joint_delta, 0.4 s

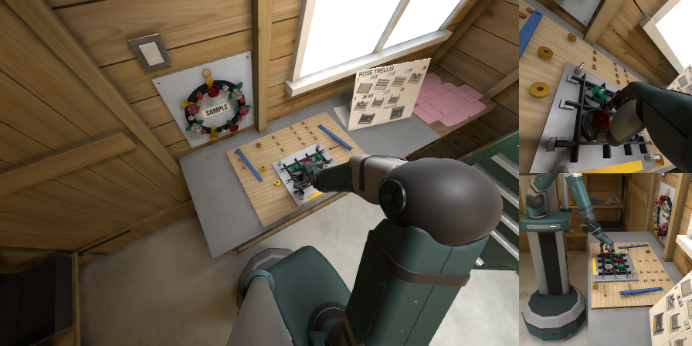R joints -59 36 122 -14 -2, 309 441 867, 1 -2 -100, 49 87 -1, 23, tips 15 22 124, 15 73 125, 7 45 63. Torso joints 654. Base. Head 63 63. Camera -31 230 1585, 21 41 -89, 89 -45 0

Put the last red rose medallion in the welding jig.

R499508514457495485t500504499i500496500m500500500 B500500500
